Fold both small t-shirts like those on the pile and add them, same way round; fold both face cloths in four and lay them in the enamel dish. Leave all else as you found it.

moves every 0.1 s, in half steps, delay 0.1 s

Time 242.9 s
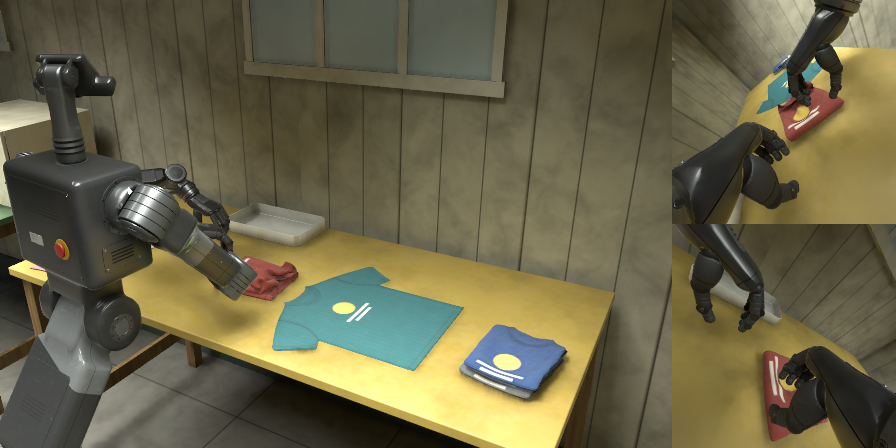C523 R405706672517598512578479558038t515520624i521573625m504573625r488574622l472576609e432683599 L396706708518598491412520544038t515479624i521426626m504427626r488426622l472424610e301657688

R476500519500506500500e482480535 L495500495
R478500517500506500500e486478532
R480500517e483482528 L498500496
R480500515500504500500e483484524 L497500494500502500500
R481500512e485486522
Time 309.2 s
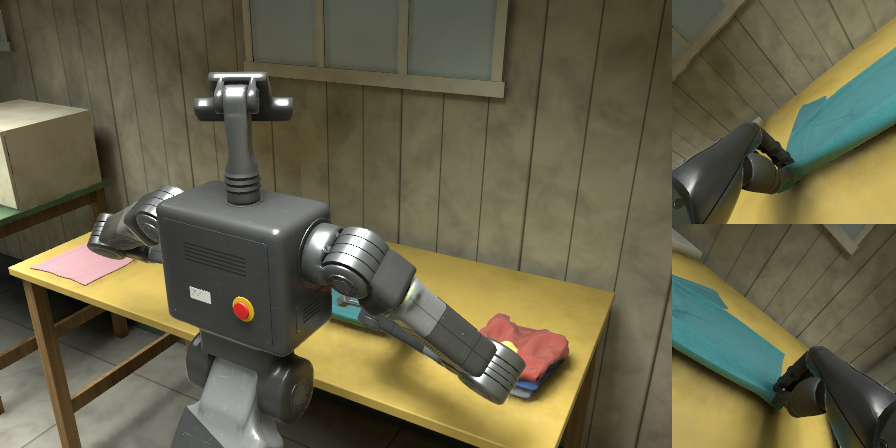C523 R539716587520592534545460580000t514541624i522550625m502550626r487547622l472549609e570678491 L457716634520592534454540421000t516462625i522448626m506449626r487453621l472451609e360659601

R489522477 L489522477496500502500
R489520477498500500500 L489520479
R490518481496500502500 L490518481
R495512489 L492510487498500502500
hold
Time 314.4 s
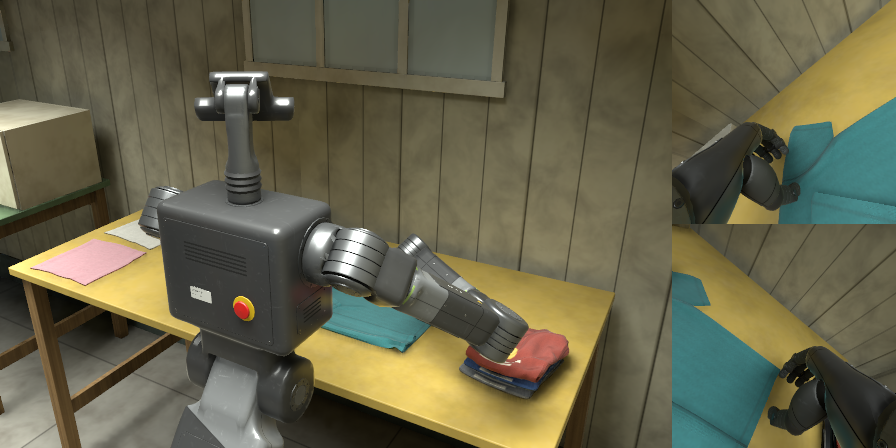C523 R555706608504600506550493587044t515517624i521576625m504577625r487577621l472578609e575668512 L492709663505600508450509414044t515483624i521424625m504423625r488423622l472421609e399661621

R526504533496500502500 L544508545496500502500
R524506529496500502500 L542518541496500502500
R522508527494500503500 L535526536496500502500
R521508525496500502500 L532530532496500502500
R519506522496500502500 L528530529
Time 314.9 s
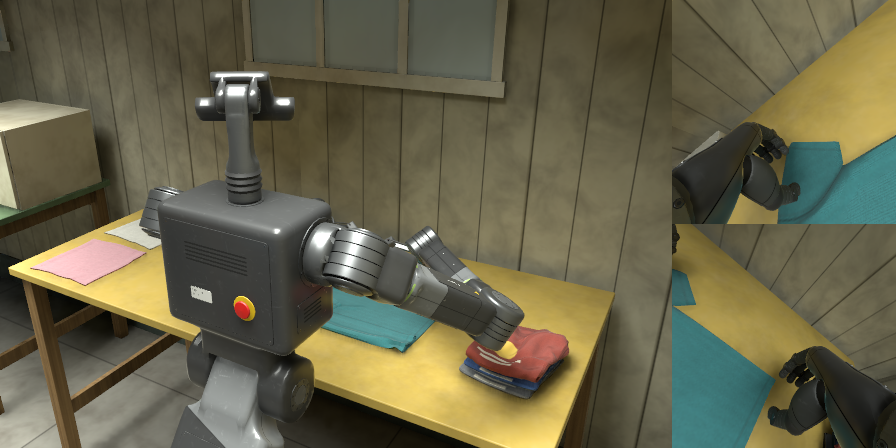C523 R562709616501600502550498587044t515517624i521576625m504577625r487577621l472578609e575666519 L502715673502600503450503414044t515483624i521424625m504423625r488423622l472421609e415661622

R516506518 L523526525498500502500
R512504513498500500500 L516516516e534494500
L507506507
hold
hold
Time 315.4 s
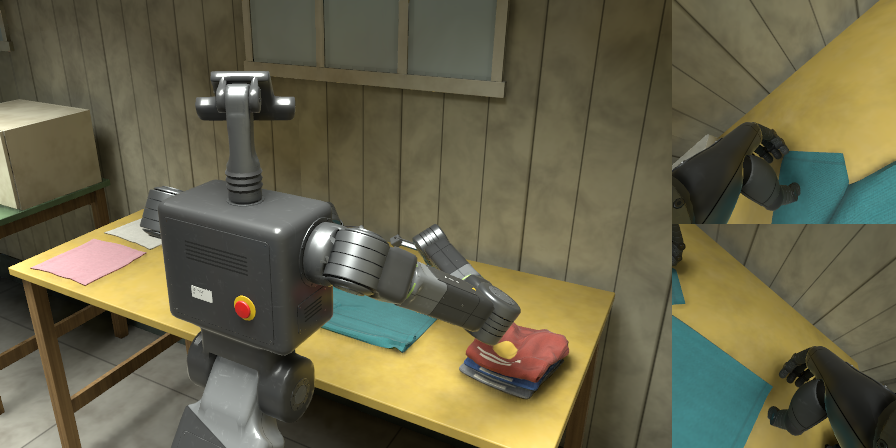C523 R564710619500600500550500587044t515517624i521576625m504577625r487577621l472578609e574666521 L506719677501600502450502414044t515483624i521424625m504423625r488423622l472421609e422661622

hold
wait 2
R498498498
L498498496
hold
R498496498
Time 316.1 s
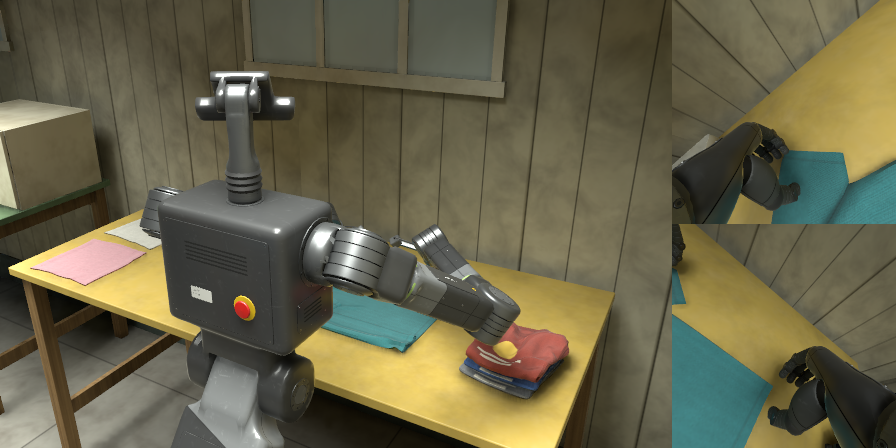C523 R564710619500600500550500587044t515517624i521576625m504577625r487577621l472578609e574666521 L506719677501600502450502414044t515483624i521424625m504423625r488423622l472421609e421661622

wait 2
L498500498
L498506498
L498510498
L499514496498500500500
L499514496
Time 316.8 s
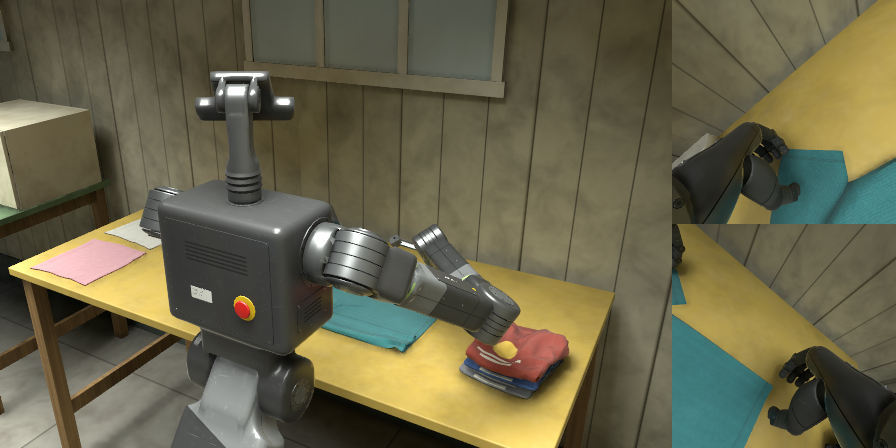C523 R564710619500600500550500587044t515517624i521576625m504577625r487577621l472578609e574666521 L506721677501600502450502414044t515483624i521424625m504423625r488423622l472421609e422662621

L499514496
L498510498
L498508498
hold
Lt500497500i500502500m500503500r500503500l500503500
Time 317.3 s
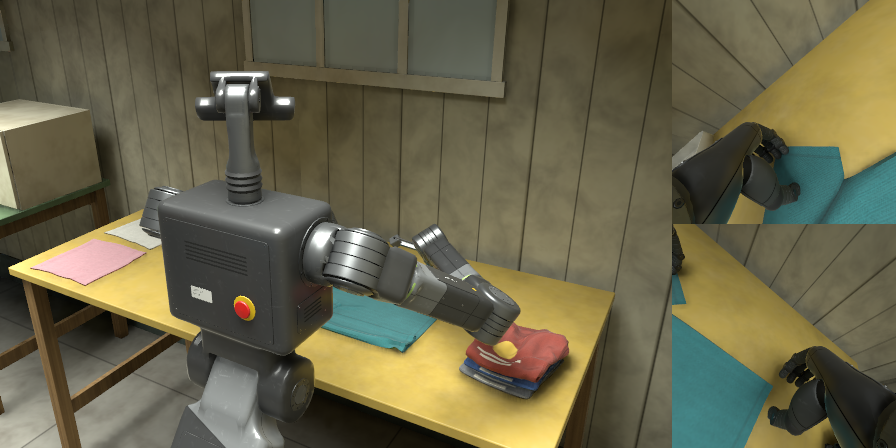C523 R564710619500600500550500587044t515517624i521576625m504577625r487577621l472578609e574666521 L506724677501600501450501414044t515483624i521424625m504423625r488423622l472421609e422663621

L498500496t500495500i500504500m500505500r500505500l500505500
L497500494t500495500i500504500m500505500r500505500l500506500
L495500495t500495500i500504500m500505500r500505500l500505500
L495500495t500495500i500504500m500505500r500505500l500505500
L495500495i500504500m500505500r500505500l500505500
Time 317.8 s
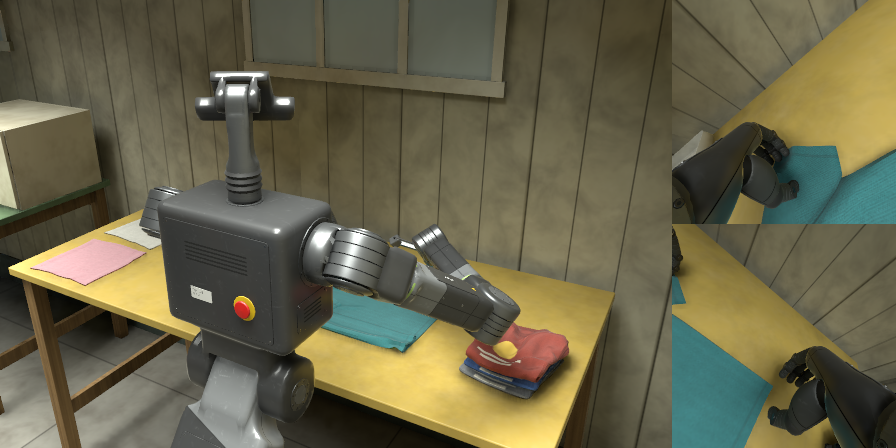C523 R564710619500600500550500587044t515517624i521576625m504577625r487577621l472578609e574666521 L505724676501600501450501413034t515478625i521429625m504430625r488429622l472428609e421663621

L495500495t500495500i500504500m500505500r500505500l500505500
L495500495t500495500i500504500m500505500r500505500l500505500
L495500495t500495500i500504500m500505500r500505500l500505500
L495500495t500494500i500504500m500505500r500505500l500505500
L495502495t500494500i500504500m500505500r500505500l500505500
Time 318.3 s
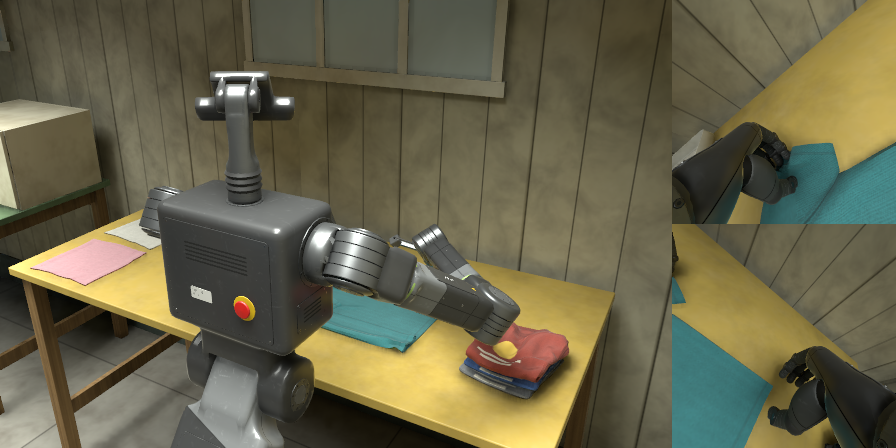C523 R564710619500600500550500587044t515517624i521576625m504577625r487577621l472578609e574666521 L505724675501600501450501413021t515472625i521435625m504437625r488437622l472436609e420663621

L495502495t500494500i500504500m500505500r500505500l501505500
L495500495t500494499i500504500m500505500r500505500l501505500
L495502495t500493499i500504500m500505500r500505500l500505500
L495502495t500494500i500504501m500505500r500505500l500505500
L495500495i500504500m500505500r500505500l500505500
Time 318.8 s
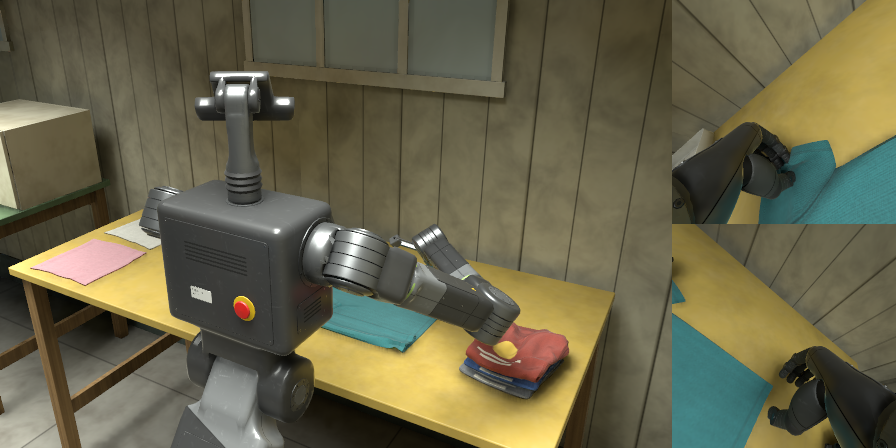C523 R564710619500600500550500587044t515517624i521576625m504577625r487577621l472578609e574666521 L504724674501600501450501414006t515464624i521441625m504445625r488445622l472444609e419664620

L495500495t500495500i500506500m500505500r500505500l500505500
L495502495t500493500i500507500m500506500r500506500l500505500
L495502495t500492499m500506499
L495502495t500493499i500508498m500502499
Lt501486495i500508497m501506497
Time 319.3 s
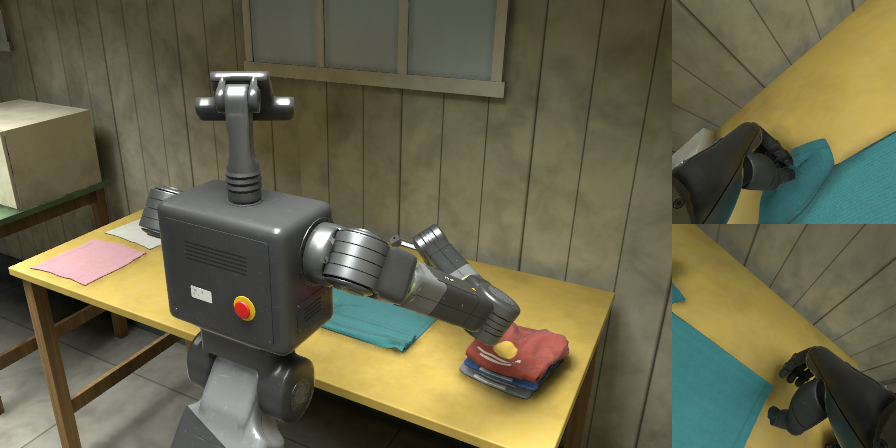C523 R564710619500600500550500587044t515517624i521576625m504577625r487577621l472578609e574666521 L504724673501600501450501414000t515462626i521446627m504449627r487453622l472451609e418664620

Lt503470487i499516493m501510495
Lt506456475i498524488m501514492
Lt506454473i496526487m501515492
hold
hold
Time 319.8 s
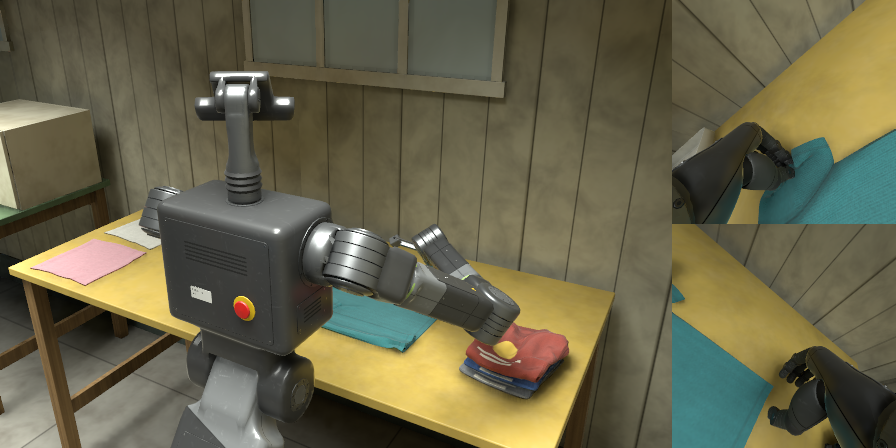C523 R564710619500600500550500587044t515517624i521576625m504577625r487577621l472578609e574666521 L503724673501600501450501413000t516460625i522447626m505449626r487453622l472451609e418664620

L498490496502500500500
L497476494504500498500
L495466493505500495500
L493462489506500497500
L492464485506500497500
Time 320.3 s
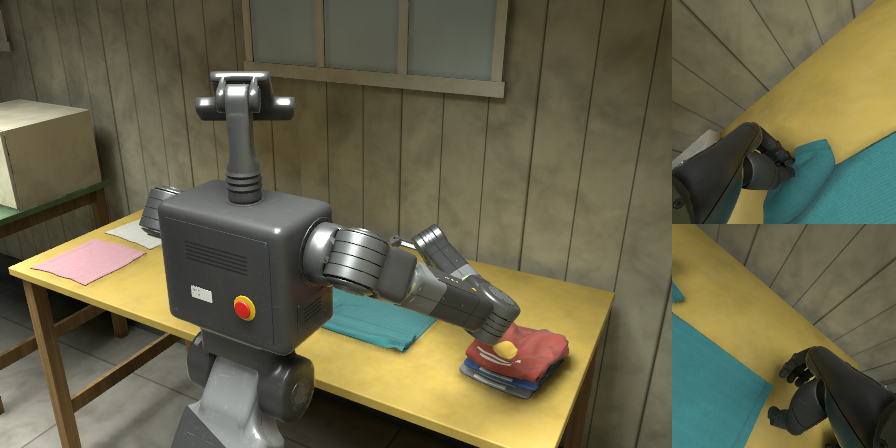C523 R564710619500600500550500587044t515517624i521576625m504577625r487577621l472578609e574666521 L503718672503600504450505414000t516460626i522448626m505449627r487453622l472451609e414663621

L490464483506500497500
L490466481506500497500e474490505
L487468479506500497500
L485468476505500495500
L485472474505500495500
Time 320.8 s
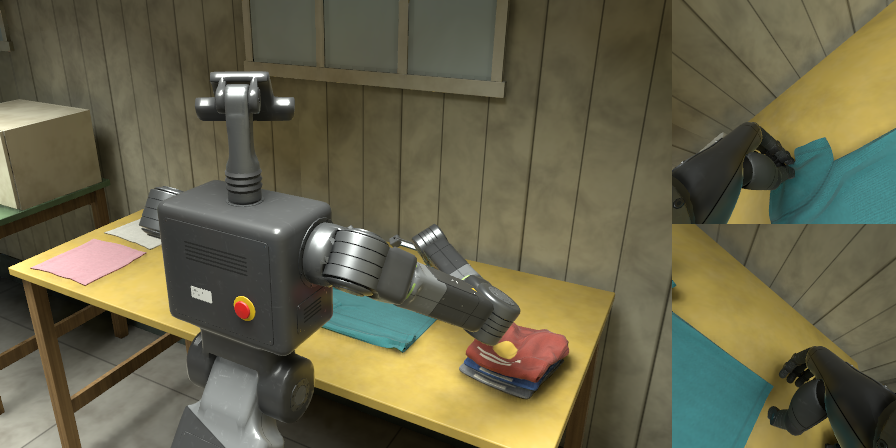C523 R564710619500600500550500587044t515517624i521576625m504577625r487577621l472578609e574666521 L500710667506599510450511414000t516460626i522448626m505449627r487453622l472451609e408662622

L484472472506500497500
L482474470504500498500
L480476468504500498500
L480480466506500497500
L479482464506500497500
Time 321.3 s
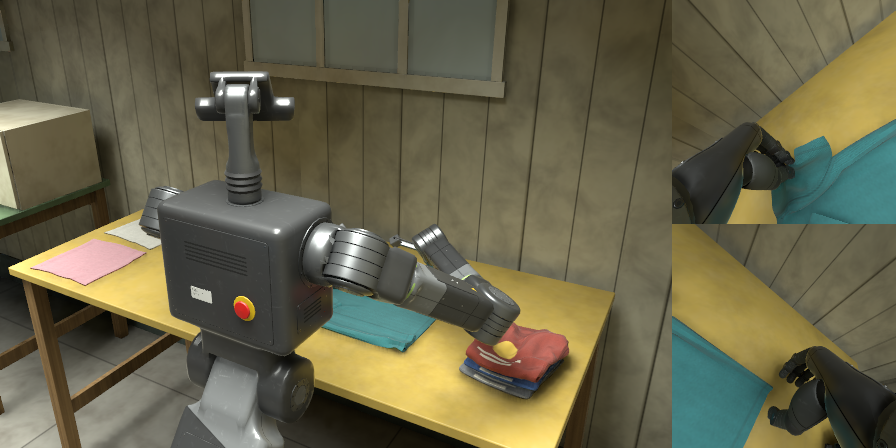C523 R564710619500600500550500587044t515517624i521576625m504577625r487577621l472578609e574666521 L495704660508599514451517415000t516460626i522447626m505449627r487453622l472451609e400662621

L479484464506500497500
L479486464506500497500
L479490462506500497500e473498495
L479494462506500497500
L479496462504500498500
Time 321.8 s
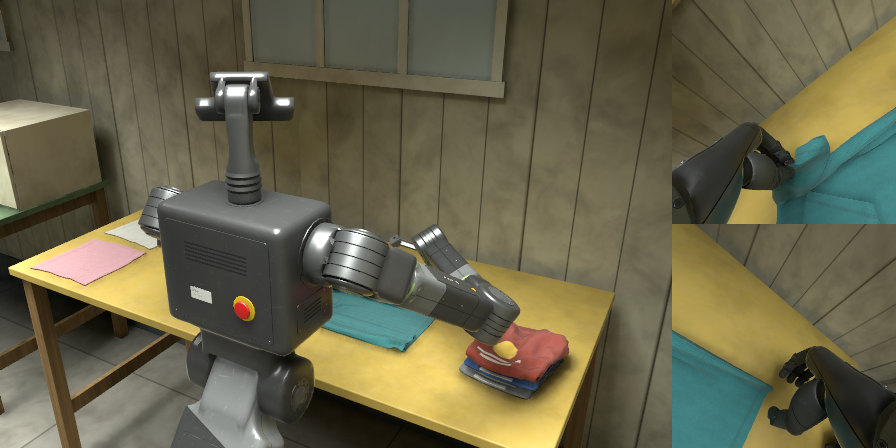C523 R564710619500600500550500587044t515517624i521576625m504577625r487577621l472578609e574666521 L490702651511597520451523416000t516460625i522447626m505449627r487453622l472451609e393662619

L477498463504500498500
L479502462506500497500
L479504464506500497500
L479508464506500497500
L482510466506500497500
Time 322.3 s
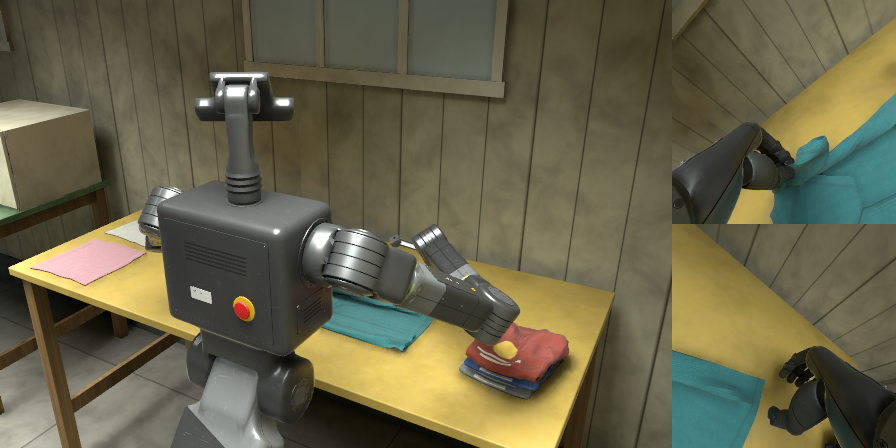C523 R564710619500600500550500587044t515517624i521576625m504577625r487577621l472578609e574666521 L485702642514596524452528417000t516460625i522447626m505449627r487453622l472451609e387664616

L482514468506500497500
L482516470506500497500
L484516472506500497500
L487518474506500497500
L487524475506500497500
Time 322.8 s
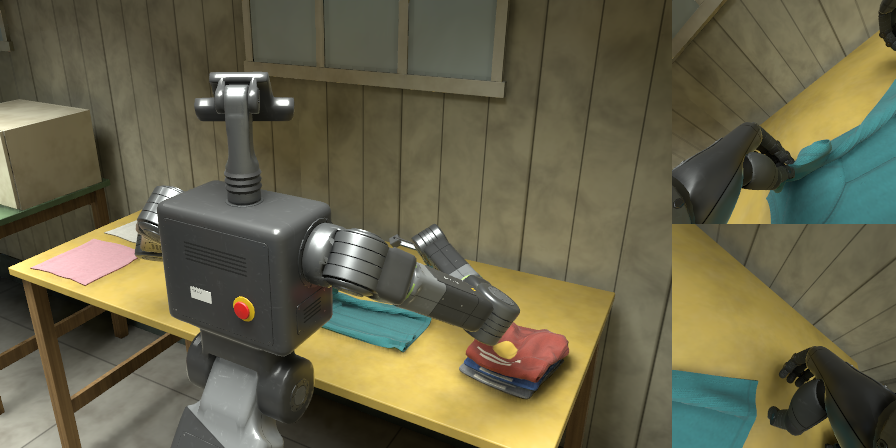C523 R564710619500600500550500587044t515517624i521576625m504577625r487577621l472578609e574666521 L481707635516594529453533418000t516460625i522447626m505449627r487453622l472451609e383668611

L487526479505500495500i496526487e486506488
L490524483505500495500e488506487
L492526485506500497500
L494530487506500497500
L495532491506500497500
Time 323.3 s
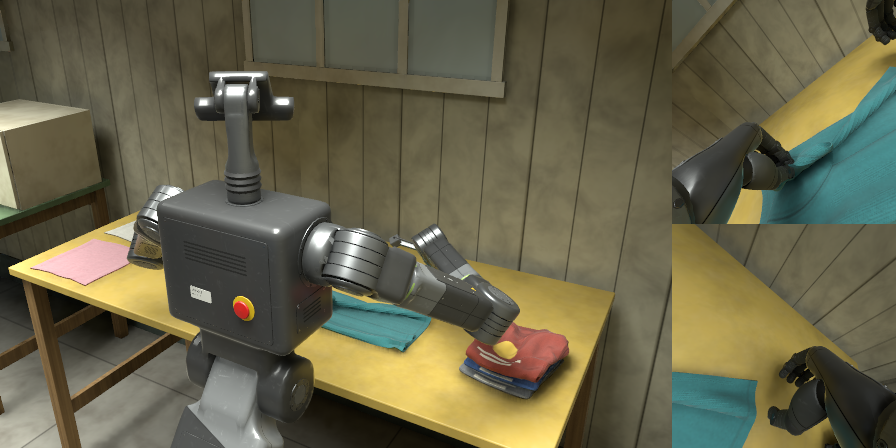C523 R564710619500600500550500587044t515517624i521576625m504577625r487577621l472578609e574666521 L479714631519592533454538420000t516460625i522447626m505449627r487453622l472451609e380671608

L495528495504500498500
L498516496
L500506498502500500500
L500500498
hold
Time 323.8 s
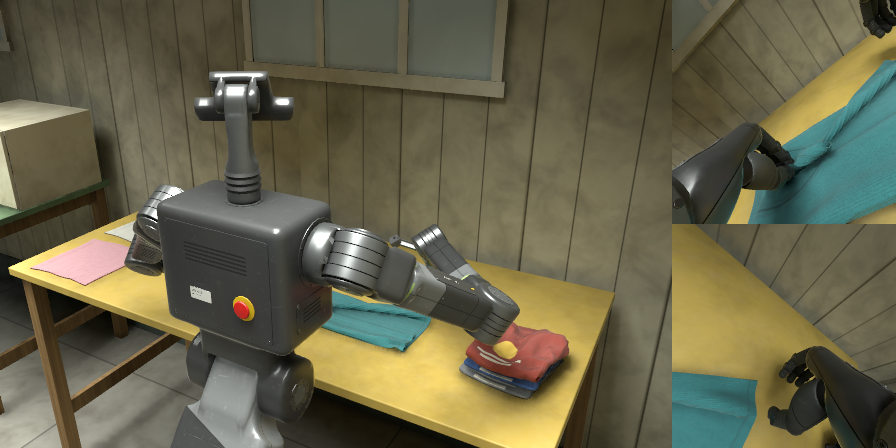C523 R564710619500600500550500587044t515517624i521576625m504577625r487577621l472578609e574666521 L478718631520591535454540421000t516460625i522447626m505449627r487453622l472451609e379673606

hold
R494498503498496502500t500504500i500496500m500496500r500496500l500496500
R487498508495492505500t500510499i500495500m500498500
R481498512491488505500t500501500i500499500r500499500l500498500
R480500515489488505500t500505500i500497500m500498500r500499500l500499500
R480502515489486505500t501515497i500491498m501494499
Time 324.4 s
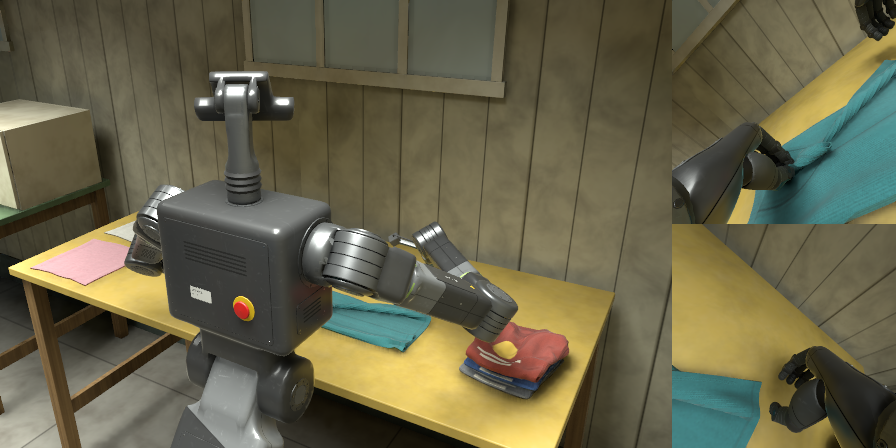C523 R561710620497600495544506590036t515522624i521573625m504574625r487574621l472575609e573665525 L478718631520591535454540421000t516460625i522447626m505449627r487453622l472451609e379673606

R480502515487484506500t500502500i500498500m500499500
R478504515487484506500t500494501i500503501
R478504515486484504500m500502501
R479508513484484504500
R483508512484484504500
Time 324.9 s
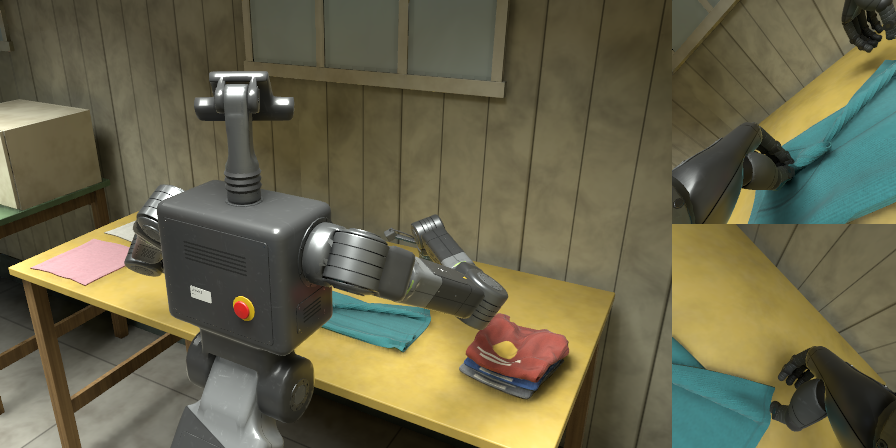C523 R556712624494598482531519593035t515522624i521572626m504573625r487573621l472575609e569663534 L478718631520591535455540421000t516460625i522447626m505449627r487453622l472451609e379673606

R487510510486486504500
R489510507486486504500
R493510505486486504500
R494512503486488504500
R496514501488490502500
